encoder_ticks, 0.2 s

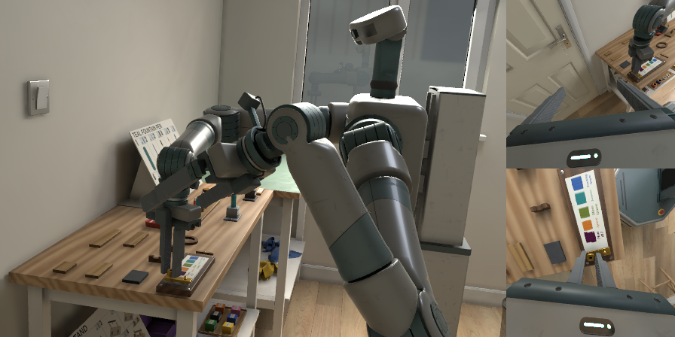R joints 87 -13 -98 79 -92 82 -155, 500 228 826, 1 0 -100, -93 37 0, 23. L joints -22 57 74 133 -83 91 -11, 391 522 1087, 76 -26 -59, -43 -89 -15, 128. Torso joints 643. Base. Camera 113 1365 1349, 18 -96 -22, -98 -19 7
3041,1897,931,2948,1005,2980,279,23,1796,2702,2896,3557,1105,3086,1922,128,643,0,0,2048

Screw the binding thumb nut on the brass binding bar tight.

3039,1897,933,2946,1005,2984,613,0,1796,2702,2896,3557,1105,3086,1922,128,643,0,0,2048
